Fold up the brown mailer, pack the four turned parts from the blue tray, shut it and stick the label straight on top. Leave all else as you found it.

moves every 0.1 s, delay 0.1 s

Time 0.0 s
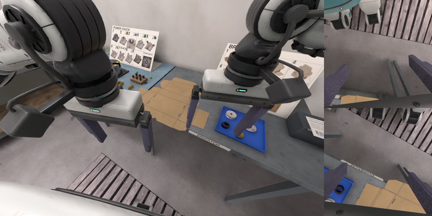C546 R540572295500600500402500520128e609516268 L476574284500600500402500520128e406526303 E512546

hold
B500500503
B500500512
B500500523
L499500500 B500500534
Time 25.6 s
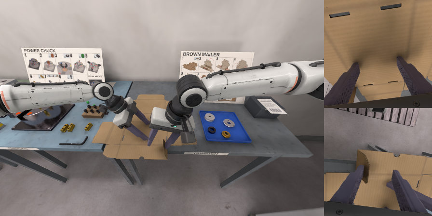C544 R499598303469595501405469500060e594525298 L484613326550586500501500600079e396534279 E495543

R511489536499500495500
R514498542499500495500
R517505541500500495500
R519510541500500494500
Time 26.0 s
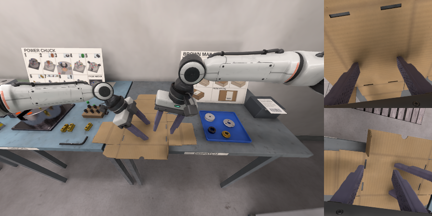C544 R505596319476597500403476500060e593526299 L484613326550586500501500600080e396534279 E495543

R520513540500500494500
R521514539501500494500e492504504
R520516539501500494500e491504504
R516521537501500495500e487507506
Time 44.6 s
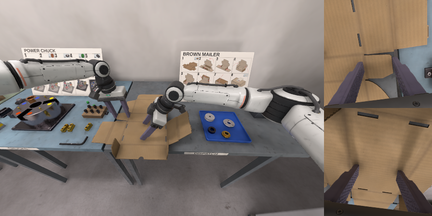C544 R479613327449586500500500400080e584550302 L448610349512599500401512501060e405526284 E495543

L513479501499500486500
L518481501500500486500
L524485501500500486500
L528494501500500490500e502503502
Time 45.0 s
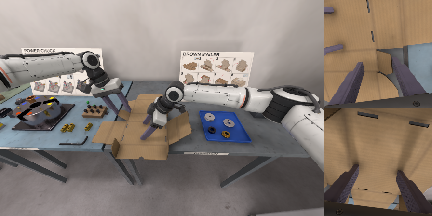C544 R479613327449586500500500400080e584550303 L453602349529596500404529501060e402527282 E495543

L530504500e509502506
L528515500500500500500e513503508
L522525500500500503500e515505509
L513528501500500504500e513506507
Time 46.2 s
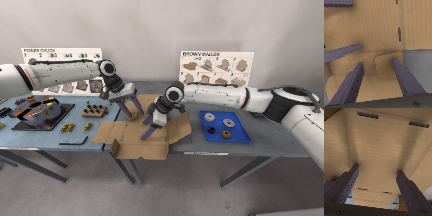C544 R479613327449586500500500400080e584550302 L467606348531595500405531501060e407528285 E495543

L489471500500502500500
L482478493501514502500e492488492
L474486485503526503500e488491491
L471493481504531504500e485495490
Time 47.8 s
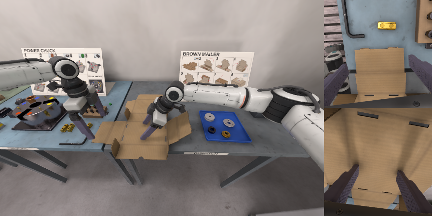C544 R479613327449586500500500400080e584550302 L427605326500600495498505600128e386526269 E495543

L500503501
hold
hold
L500512502
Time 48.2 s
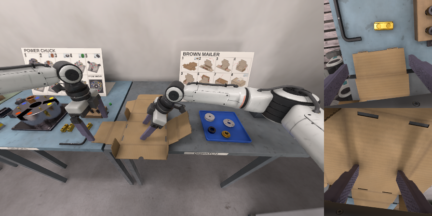C544 R479613327449586500500500400080e584550303 L427607327500600495501505600128e386527269 E495543

L499522502
L499520501
L500512500
L500506498
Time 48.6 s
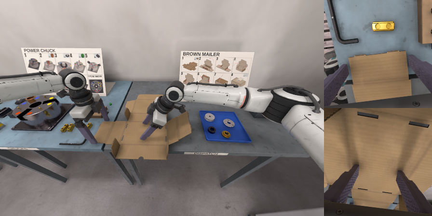C544 R479613327449586500500500400080e584550302 L427614327500600495501505600128e386530270 E495543

L499503496501500500500
L499504497502500500500
L499505499503500500496
L500504500502500500500
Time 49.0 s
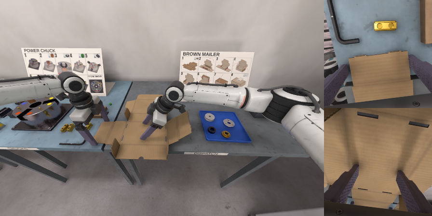C544 R479613327449586500500500400080e584550303 L427615326500600499501501600128e384530268 E495543

L500502501
L500502502500500500496
hold
L500502501500500499496
hold
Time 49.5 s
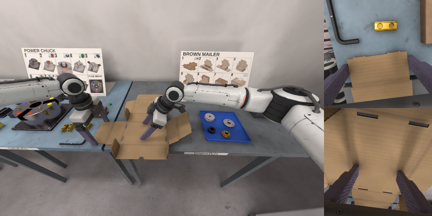C544 R479613327449586500500500400080e584550303 L427615326499600500501500600124e384530268 E495543

hold
hold
L500496501500500500507
L501489501
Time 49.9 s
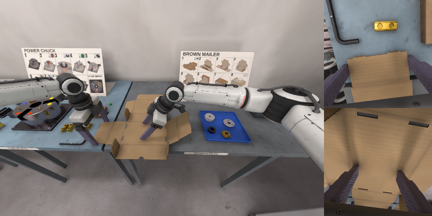C544 R479613327449586500500500400080e584550302 L427615326500600500501500600123e384530267 E495543

L503480501e502488500
L507473501
L515466501
L522463501
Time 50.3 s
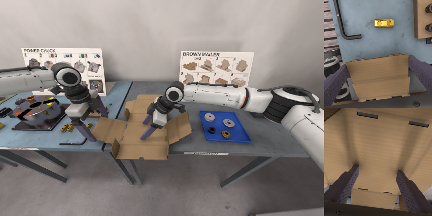C544 R479613327449586500500500400080e584550303 L429605326500600500501500600124e384526267 E495543

L531466501
L538470501e520483514
L542476501e524485517
L542484501e525488517
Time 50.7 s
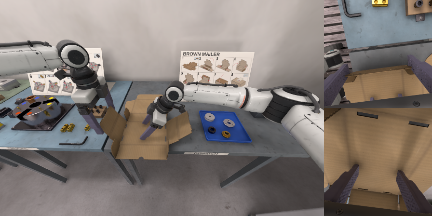C544 R479613327448586500500500400080e584550302 L447590326499600500501500600124e394518273 E495543

L538492500e522493515
L530500500500501499507e518497512
L516505500
L505503501
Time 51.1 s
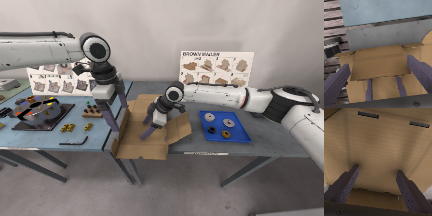C544 R479613327449586500500500400079e584550302 L459589326499600500501500600120e401516279 E495543

hold
hold
hold
hold
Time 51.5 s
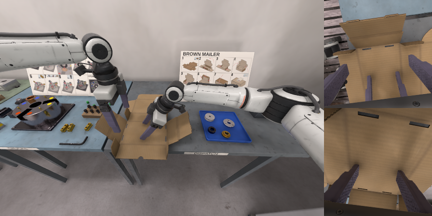C544 R479613327449586500500500400079e584550302 L460589326500600500501500600128e401516279 E495543

hold
hold
R501512499 L500486501
R501514499 L500474499500499500500
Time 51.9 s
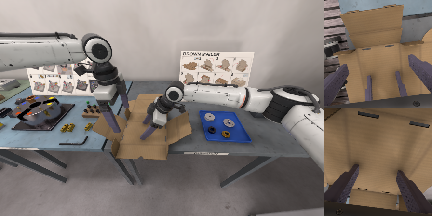C544 R479613327449586500500500400079e584550302 L460586326500600500501500600128e402515278 E495543

L501481487500492500500
L501495474499484500460
L498502469499478500460e486492486
L493505469500473500460e484492483
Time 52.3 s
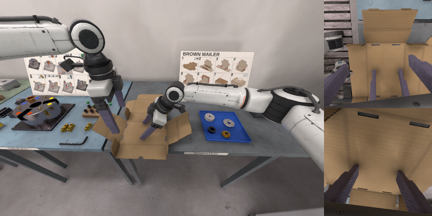C544 R479613327448586500500500400079e584550302 L460582316500600500480500598128e398511274 E495543

L490505470500471500500e482495482
L489505471499470500460e483497483
L489506471499470499460e484497482
L489508470499470499460e485499482
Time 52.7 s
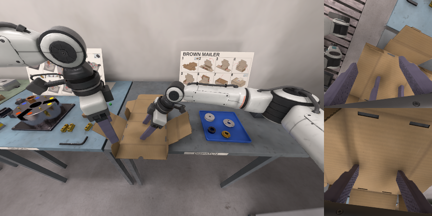C544 R479613327448586500500500400079e584550302 L455584302500600501438499579088e390509266 E495543

L490512473499470500460e487501485
L492518476499471500460e491502489
L496525484499471500460
L499530491499470500465
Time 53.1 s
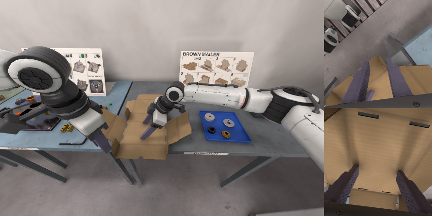C544 R479613327448586500500500400079e584550303 L452590292500600501412500548025e385510261 E495543

L502532497499470500500
L503531500499472499500
L502526501500481499500
L502519501500490500500e505503507
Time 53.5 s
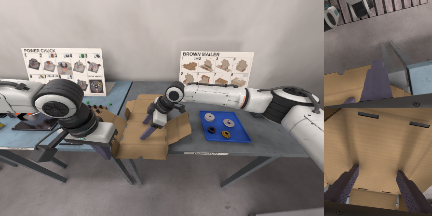C544 R479613327448586500500500400079e584550302 L453605290500600500400500505000e386514265 E495543

L501510505
L500502510
L500495511
L500490511
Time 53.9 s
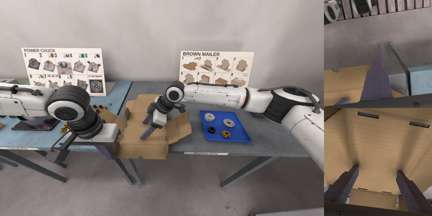C544 R479613327448586500500500400079e584550303 L454606293500600499400500502000e388514266 E495543

L500487516
L500486522
L500488527499500500500
R500515498 L500493531497500500500
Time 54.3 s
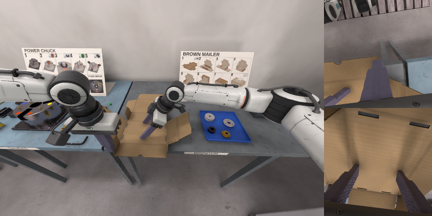C544 R479613328448586501499501400079e584550303 L454599300500600498400500502000e390512268 E495543

L500500532496500500500
L500506530495500500500
L499511524494500500500e515506516
L499514518494500500500
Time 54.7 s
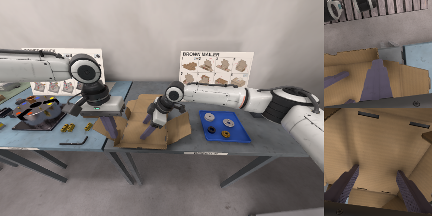C544 R479613328448586501499500400079e584550303 L454597311500599490400500502000e396514274 E495543

L498513509496500500500
hold
L498510498498500500500
hold
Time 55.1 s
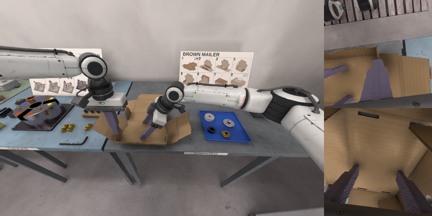C544 R479613328448586501499500400079e584550303 L455598314500599488400500501000e398514276 E495543

hold
R500495498500500497494
R500475498500500496500
R498457501e495473504
R499456498500500498500
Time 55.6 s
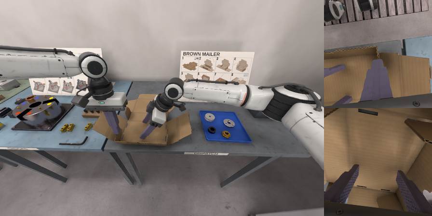C544 R479605326451587501499500400080e583543303 L455598314501599488400501501000e398514276 E495543

R498466485500500498494
R496480471500500498500
R493495464500500498494
R490509464499500498500
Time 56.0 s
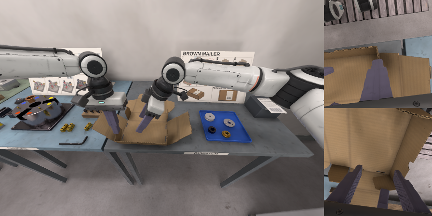C544 R478593320453588501499501400067e583537303 L455597314500599488400501501000e398514276 E495543

R486525476499500498494e484505504
R483536491499500498500e480510505
R485533499500500498494
R490524501500500498500
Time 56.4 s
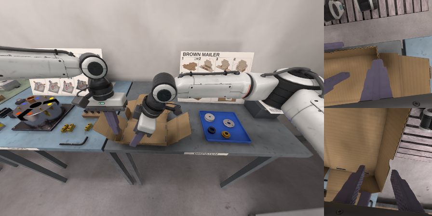C544 R472604309457590501499500400049e575540305 L455598314500599488400501501000e398514276 E495543

R494512501500500499494
hold
R500501501500500500494
hold
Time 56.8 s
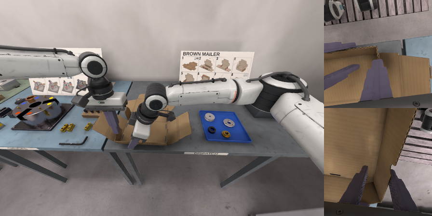C544 R469608309458591501499500400037e573541306 L455598314501599488400501501000e398514276 E495543

R500501501500500500494
hold
R500501501500500500494
hold
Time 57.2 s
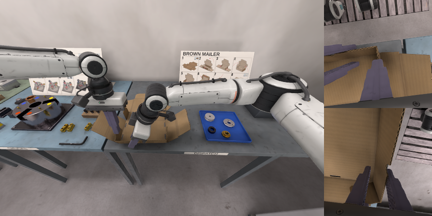C544 R470608309458591501499501400026e573541306 L455598314501599488400501501000e398514276 E495543

R500500502500500500494
hold
R499501502500500500494
hold
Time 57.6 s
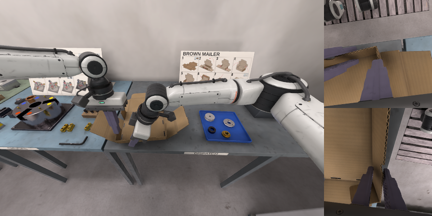C544 R470608309457590501499501400017e573541305 L455598314501599488400501501000e398514276 E495543

R500501501499501500494
hold
R500501500499500499497
hold
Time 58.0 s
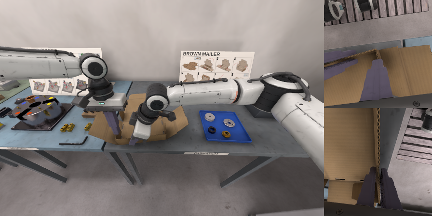C544 R470608309457590501499501400011e573541305 L455599314500599487400501501000e398515276 E495543

R500501499499500500497
hold
hold
hold
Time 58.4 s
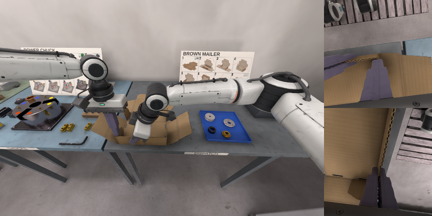C544 R470608309457591501498501400003e573541305 L454599313500599486400500502000e398515276 E495543

R499501499500500500497
hold
hold
R498504500499499500504 L499499500
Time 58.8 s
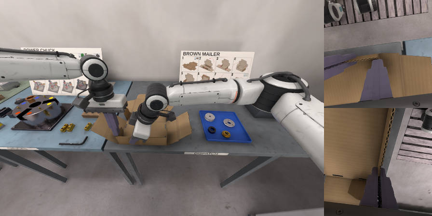C544 R470608309458591502498501400002e573541305 L454599313500599486400500502000e398515276 E495543

R498505500 L499494503
R498506500 L500489520501500500500
L501488538502500500500
L501493547503500500500e522501515
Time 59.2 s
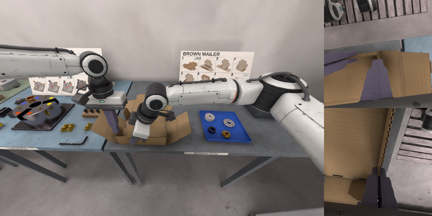C544 R469608309457590501498501400003e573542306 L454596319500599487400500501000e402515279 E495543

L501499549504500500500e525504517
L500502550504500500500e527509518
L500502550503501500500e530512517
L501502550504501500500e535514519
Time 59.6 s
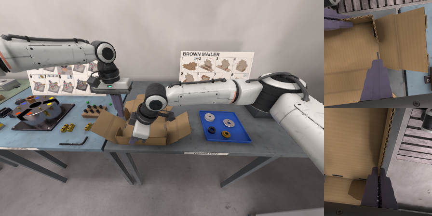C544 R469608309457590501498501400003e573542306 L455595341500600491400500502000e414519286 E495543

L501505549504500500500e538518517
L500517540504500500500e534521514
L500529529504500500500
L500530517505500500500
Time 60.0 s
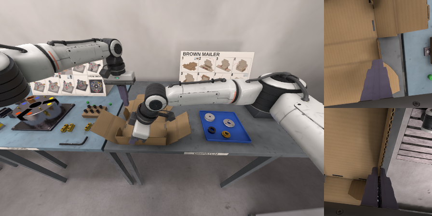C544 R469608309457590501498501400003e572542306 L455600359501600495400501502000e429528293 E495543

L499525506
L499514497503500500500
L499505492
L499496491
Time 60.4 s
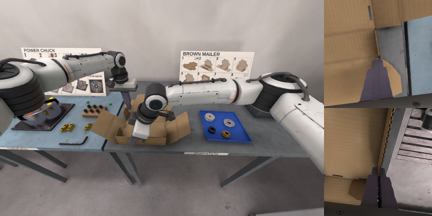C544 R469608309457590501498501400003e573542305 L455609361500600500400500502000e426530292 E495543

L500490491
L501487487
L500485482501500500500
L500486477503500500500e476477487
